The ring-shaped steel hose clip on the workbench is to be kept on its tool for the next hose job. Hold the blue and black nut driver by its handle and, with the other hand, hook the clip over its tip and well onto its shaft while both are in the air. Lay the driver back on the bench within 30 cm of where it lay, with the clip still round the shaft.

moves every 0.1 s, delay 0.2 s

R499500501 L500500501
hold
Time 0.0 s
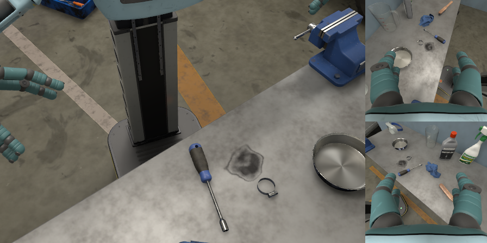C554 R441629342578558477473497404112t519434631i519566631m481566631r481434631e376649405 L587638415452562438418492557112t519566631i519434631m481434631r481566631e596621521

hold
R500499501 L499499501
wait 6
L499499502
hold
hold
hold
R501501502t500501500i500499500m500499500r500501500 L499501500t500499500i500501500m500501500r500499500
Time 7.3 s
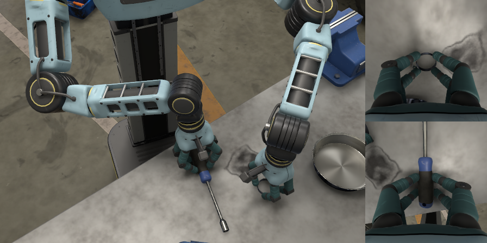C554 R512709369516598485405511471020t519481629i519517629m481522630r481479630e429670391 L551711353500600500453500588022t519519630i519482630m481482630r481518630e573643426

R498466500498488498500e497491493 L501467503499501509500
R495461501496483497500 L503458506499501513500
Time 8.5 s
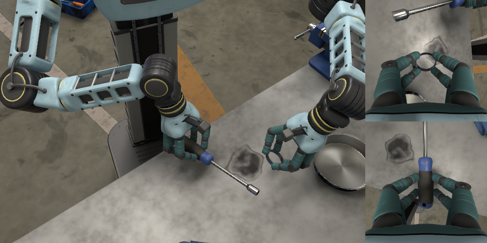C554 R507693368532593485437509423020t519481629i519517629m481521630r481479630e416663388 L554689361453588497459482590022t519519630i519481630m481481630r481518630e589642439

R490495499491477499500 L507484515498500522500
R490495499491477500500 L506484515497500522500
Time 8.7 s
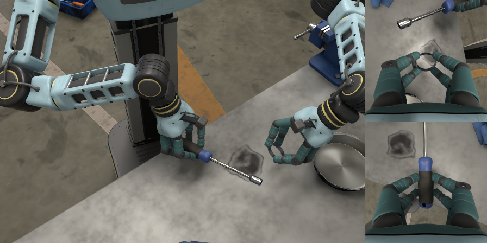C554 R505692368535592485448506415020t519481629i519517629m481521630r481479630e413662388 L555686364442582496463478590022t519519630i519481630m481481630r481518630e591644443

R490495500490477500500 L504485515497501522500
R490495500490478500500 L500487514497501522500
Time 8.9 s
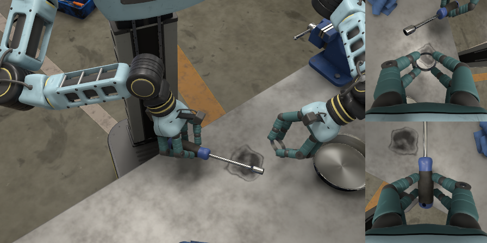C554 R503692368538591485460501408020t519481629i519517629m481521630r481479630e409661388 L556683366433574495465474590022t519519630i519481630m481481630r481518630e593645445

R489495500490478500500 L491491512498501521500
R490495500490479500500 L483495509498501519500
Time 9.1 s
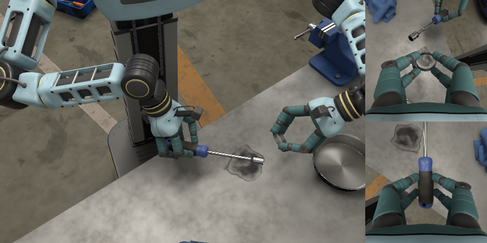C554 R502691368539591485472496404020t519481629i519517629m481521630r481479630e407659388 L557680368424565494469472591022t519519630i519481630m481481630r481518630e594647448

R491496500491481501500 L479499505498500514500
R493497500493485501500 L480501502499500510500
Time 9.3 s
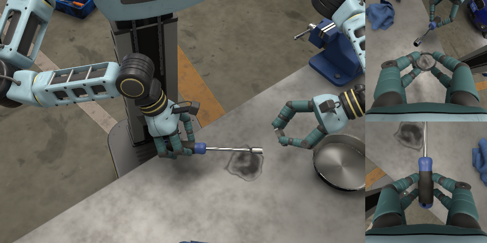C554 R501690368541590485484491402020t519481629i519517629m481521630r481479630e404658388 L557678370417555494473470591022t519519630i519481630m481481630r481518630e595649450

L486501501
R497498500498496500500
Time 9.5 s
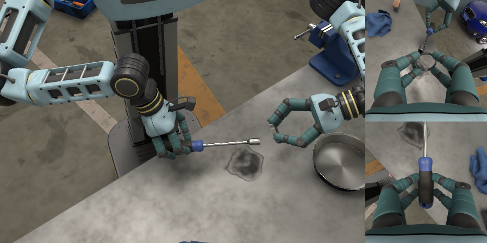C554 R499689367543589485498484401020t519481629i519517629m481521630r481479630e401656389 L552678371411545493477468592022t519519630i519481630m481481630r481518630e594652451

R499499501
hold
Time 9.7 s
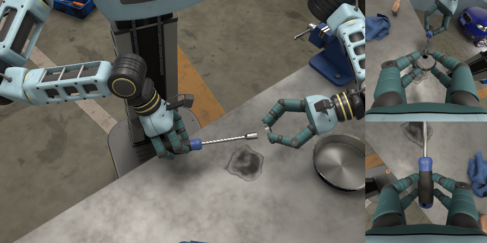C554 R498689367543589485503482402020t519481629i519517629m481521630r481479630e401656389 L550678371410543493477467592022t519519630i519481630m481481630r481518630e594653451

hold
hold
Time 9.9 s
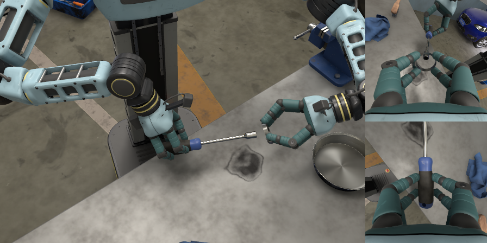C554 R498689367543589485504481402020t519481629i519517629m481521630r481479630e401656389 L550678371410543493478467592022t519519630i519481630m481481630r481518630e593653451

hold
R499499501
R499499502
hold
Rt500519492i500471485m500465481r500535481
R499499501
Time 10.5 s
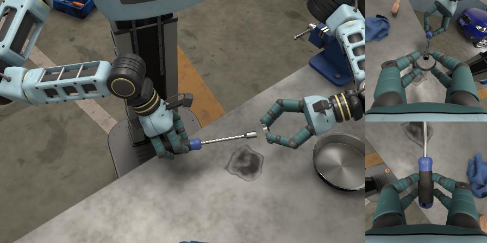C554 R498689367543589485504481402020t519481629i519517629m481521630r481479630e401656389 L550678371410543493478467592022t519519630i519481630m481481630r481518630e593653451

hold
hold
L496502502
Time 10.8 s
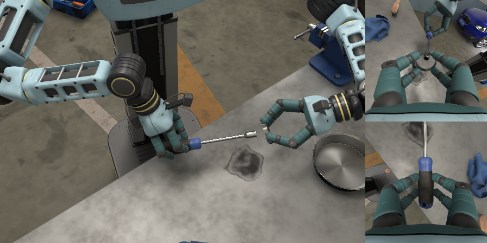C554 R498689368543589485504481402020t519481629i519517629m481521630r481479630e401656389 L550678371410543493478467592022t519519630i519481630m481481630r481518630e593653451

L491505502
L483508501
L475509500
